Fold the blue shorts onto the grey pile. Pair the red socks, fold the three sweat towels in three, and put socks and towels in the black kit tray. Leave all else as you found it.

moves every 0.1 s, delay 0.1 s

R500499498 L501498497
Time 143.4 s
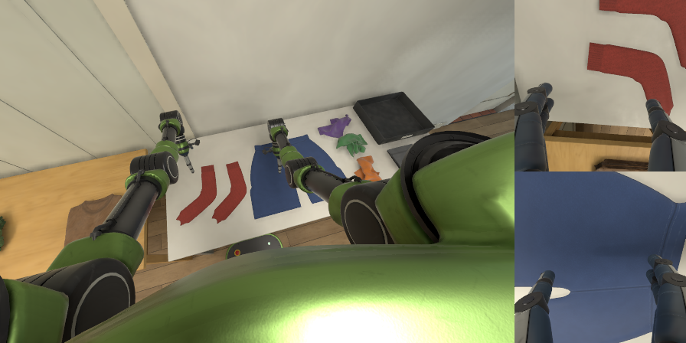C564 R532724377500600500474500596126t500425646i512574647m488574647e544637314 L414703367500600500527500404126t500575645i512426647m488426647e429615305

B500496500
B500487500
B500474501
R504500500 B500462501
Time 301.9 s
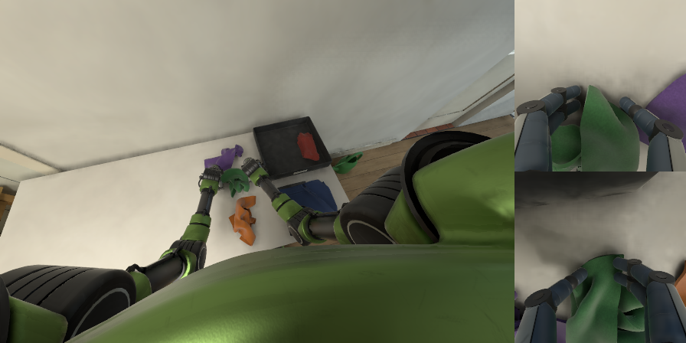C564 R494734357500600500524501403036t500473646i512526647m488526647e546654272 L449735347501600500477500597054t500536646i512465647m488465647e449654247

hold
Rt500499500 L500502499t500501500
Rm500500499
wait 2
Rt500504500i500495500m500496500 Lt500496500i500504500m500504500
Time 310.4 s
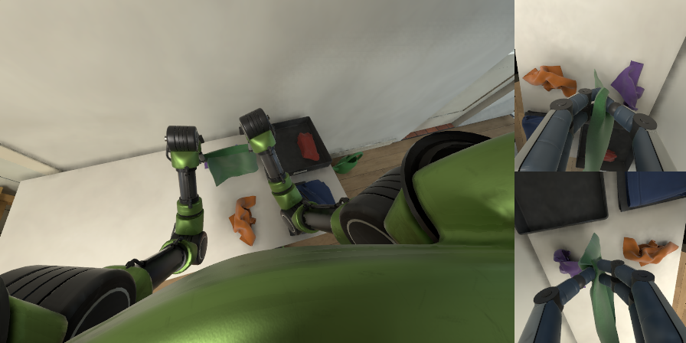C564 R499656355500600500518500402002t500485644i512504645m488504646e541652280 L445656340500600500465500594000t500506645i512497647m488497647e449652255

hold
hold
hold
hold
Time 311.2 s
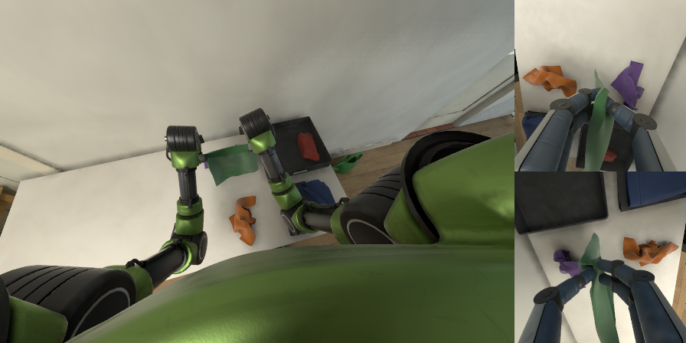C564 R499656355500600500518500402002t500485644i512504645m488504646e541652280 L445656340500600500465500594000t500506645i512497647m488497647e449652255

hold
hold
hold
hold
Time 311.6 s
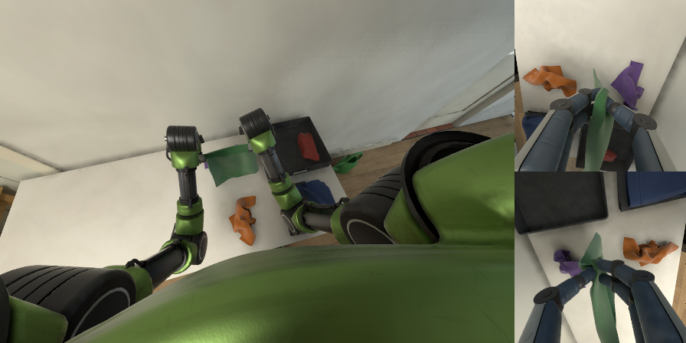C564 R499656355500600500518500402002t500485644i512504645m488504646e541652280 L445656340500600500465500594000t500506645i512497647m488497647e449652255

hold
hold
hold
hold
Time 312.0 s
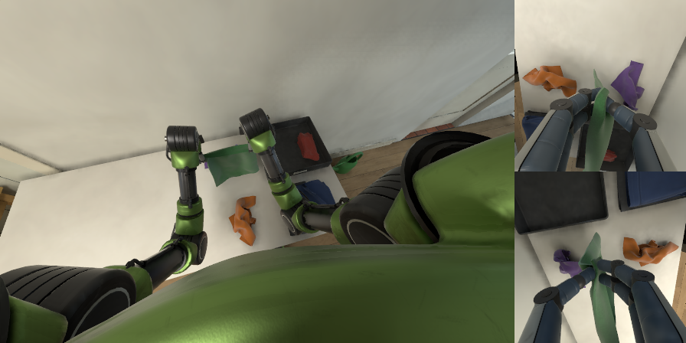C564 R499656355500600500518500402002t500485644i512504645m488504646e541652280 L445656340500600500465500594000t500506645i512497647m488497647e449652255

hold
hold
hold
hold
hold
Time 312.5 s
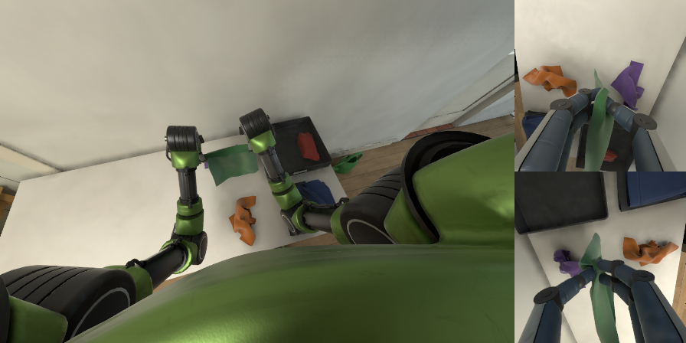C564 R499656355500600500518500402002t500485644i512504645m488504646e541652280 L445656340500600500465500594000t500506645i512497647m488497647e449652255

hold
hold
hold
B500501500
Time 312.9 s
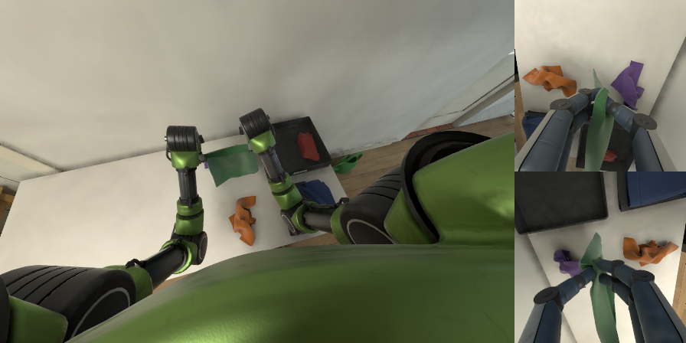C564 R499656355500600500518500402002t500485644i512504645m488504646e541652280 L445656340500600500465500594000t500506645i512497647m488497647e449652255

B498507500
B496517500
B493528500
B491537501
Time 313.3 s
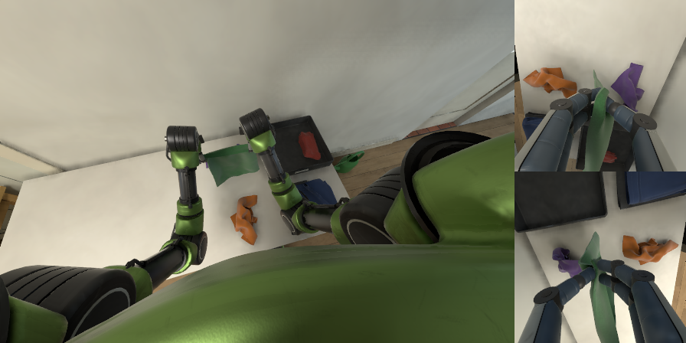C564 R498657354499600499518500402002t500485644i512504645m488504646e540652280 L444656339499600500465500594000t500506645i512497647m488497647e448652254

B489546501
B488553501
B486559501
B485562501
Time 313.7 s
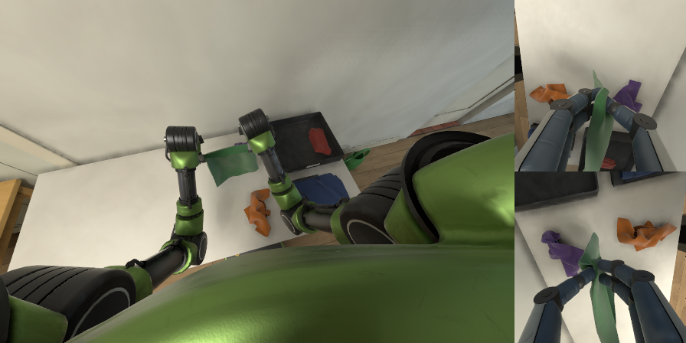C564 R498656355500600500518500402002t500485644i512504645m488504646e543652282 L445656340500600500465500594000t500506645i512497647m488497647e452652256

B485563501
B485563501
B485561501
B486557501
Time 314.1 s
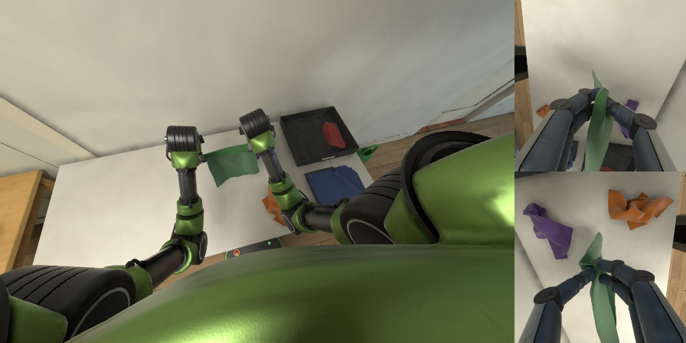C564 R499656355500600500518500402002t500485644i512504645m488504646e544652282 L445656340500600500465500594000t500506645i512497647m488497647e452652256

B488552501
B490545501
B491536501
B493526500
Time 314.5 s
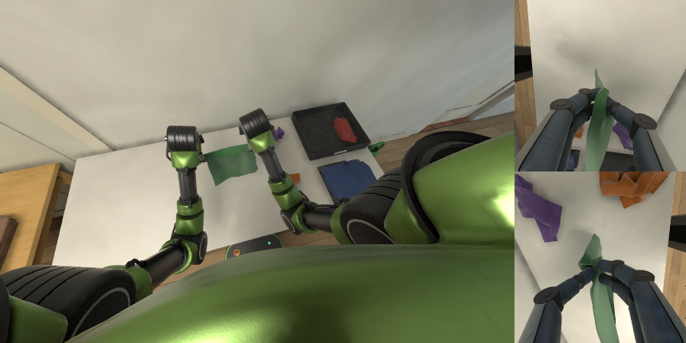C564 R499656355500600500518500402002t500485644i512504645m488504646e544652282 L446656341500600500465500594000t500506645i512497647m488497647e452652257

B496516500
B499507500
hold
hold
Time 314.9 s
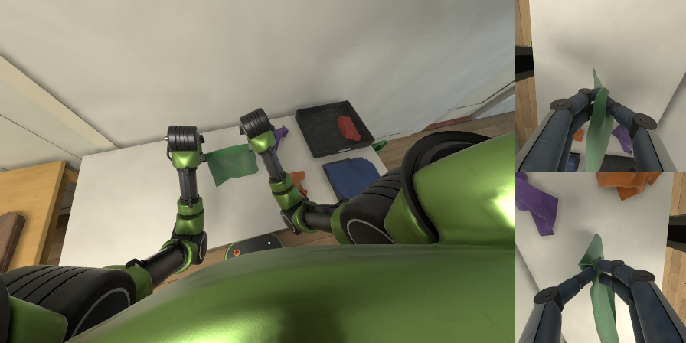C564 R499656355500600500518500402002t500485644i512504645m488504646e542652281 L446656341500600500465500594000t500506645i512497647m488497647e450652256

hold
hold
hold
hold
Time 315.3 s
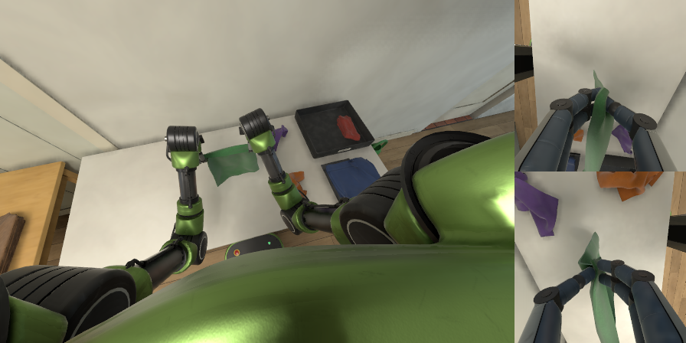C564 R498657355500600500518500402002t500485644i512504645m488504646e541652280 L445656340500600500465500594000t500506645i512497647m488497647e449652254

hold
hold
R501500499
hold
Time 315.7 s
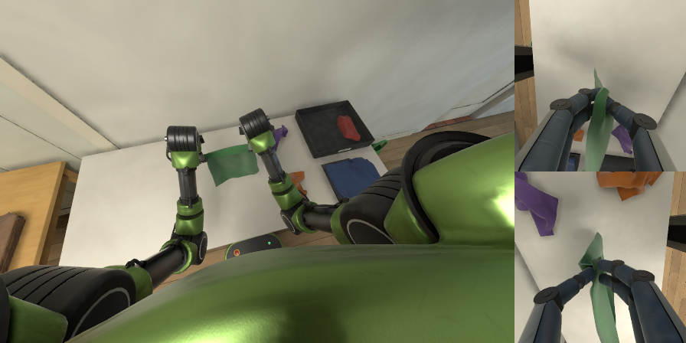C564 R499657355500600500518500402002t500485644i512504645m488504646e541652280 L445656340500600500465500594000t500506645i512497647m488497647e449652255

L500499498
R502499492 L502499492
R504500485 L504500484500501500500
R507501474500499500500 L507501475
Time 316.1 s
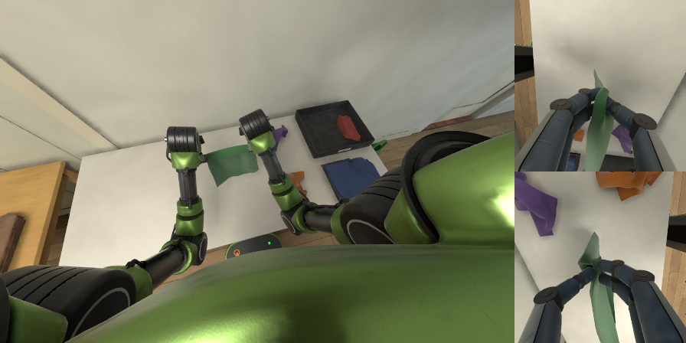C564 R499657353500600500518500402002t500485644i512504645m488504646e541652279 L446656339500600500465500594000t500506645i512497647m488497647e449652254

R509502467 L509502467500502500500
R510504462500499500500 L510505463500502500500
R510507461500499500500 L510507461500502500500
R510509461 L510509462
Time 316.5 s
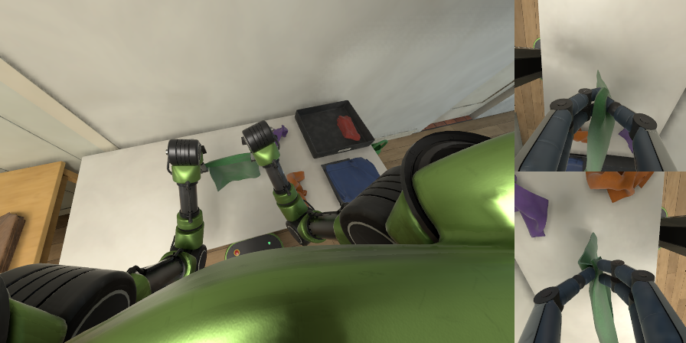C564 R502658343500600500519500402002t500485644i512504645m488504646e546654272 L449658328499600500467500595000t500506645i512497647m488497647e449654245

R510511462 L510511463500502499500
R509514463 L510514464
R509516464500499500500 L509516465
R509520466 L509520466
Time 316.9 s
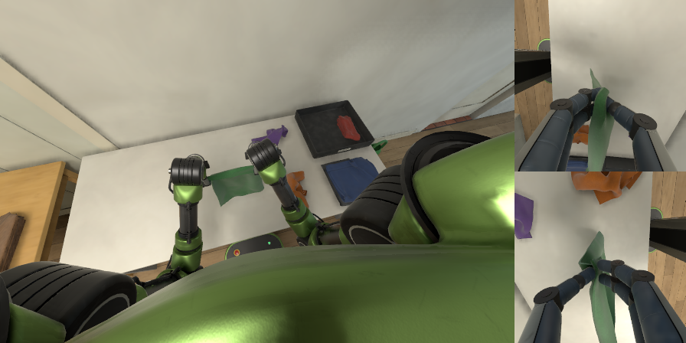C564 R505662330500600500520500402002t500485644i512504645m488504646e554655261 L452662316500600500469500595000t500506645i512497647m488497647e448655231

R509523469 L508523469
R507528477 L506529476
R504532486 L503532485
R500533501 L499533500
